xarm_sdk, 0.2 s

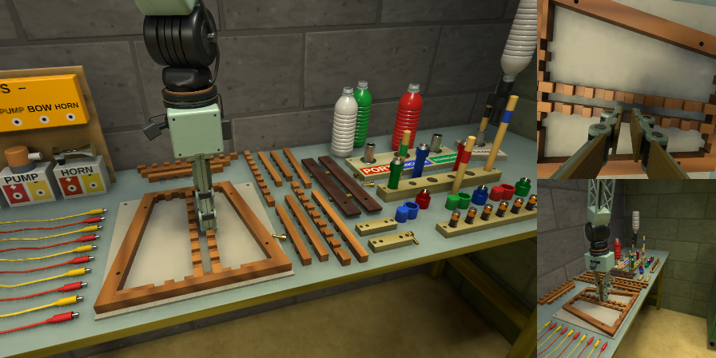R 694 -373 38, 0 0 -100, 100 0 0, 14. Base. Camera 152 -356 429, 84 -23 -50, -27 -96 -2
arm.set_servo_cartesian([693.8, -372.8, 38.1, -179.9, 0.0, 89.7])
arm.set_gripper_position(67)
base.move(0.0, 0.0, 0.0)

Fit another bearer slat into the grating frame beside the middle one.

arm.set_servo_cartesian([693.9, -372.8, 38.1, -179.8, -0.1, 89.7])
arm.set_gripper_position(139)
